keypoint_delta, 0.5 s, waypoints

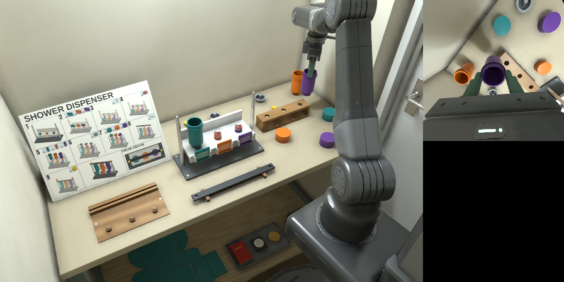R 368 717 1194, 0 100 0, -26 0 -97, 50. Base. Camera 907, -2 67 74, 100 3 0

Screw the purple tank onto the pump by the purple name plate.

R403426426452500483548499514 B501501500
